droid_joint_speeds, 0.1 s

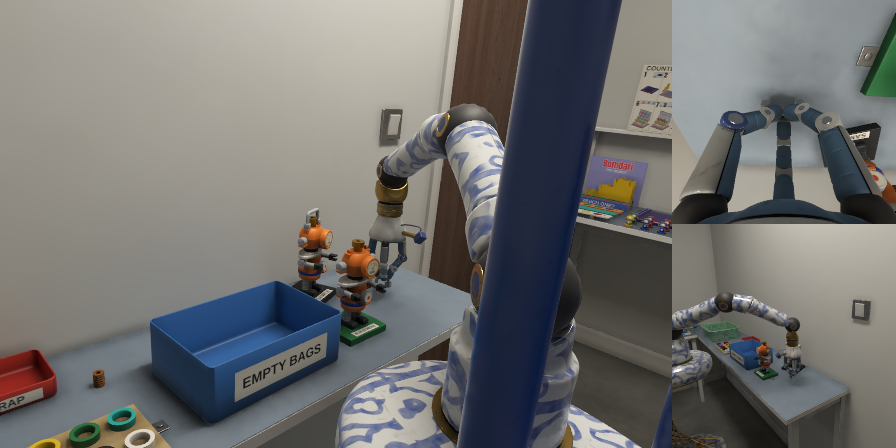R joints 29 61 19 59 -19 63 -91, 633 -209 864, 0 -1 -100, 17 99 -1, 6, tips 0 -11 146, 8 3 146, -13 7 147. Torso joints 539. Base. Camera -282 422 1305, 85 -45 -28, -46 -89 6

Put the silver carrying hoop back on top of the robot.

[-0.04, -0.55, 0.05, 0.55, 0.07, 0.00, 0.23, 1.00, 0.000, 0.000, 0.000, 0.000, 0.000, 0.000, 0.000, 0.000, 0.000, 0.000, 0.000, 0.000, 0.00]
